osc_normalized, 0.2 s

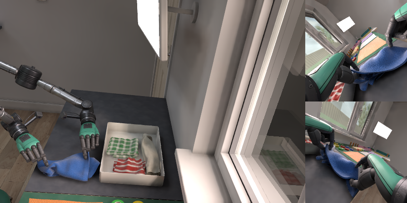R 510 -158 37, 54 -25 -80, 42 -75 52, 26, tips 15 19 124, 15 75 126, 7 43 74, -10 40 66, -22 39 60. L 662 -128 61, 15 -51 -85, -10 84 -53, 0, tips 9 -39 123, 16 -54 124, 7 -45 63, -10 -43 56, -22 -42 51. Base. Camera 797 -1096 808, 9 89 -44, 99 -4 13

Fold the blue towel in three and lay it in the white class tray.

[0.005, -0.007, 0.002, 0.000, 0.000, 0.000, 0.41, 0.000, 0.000, 0.000, 0.000, 0.000, 0.000, 0.000, 0.000, 0.000, 0.000, 0.000, 0.000, 0.000, 0.000, 0.000, 0.000, 0.000, 0.000, 0.000, 0.000, 0.000, 1.00, 0.000, 0.000, 0.000, 0.000, 0.000, 0.000, 0.000, 0.000, 0.000, 0.000, 0.000, 0.000, 0.000, 0.000, 0.000, 0.000, 0.000, 0.000]
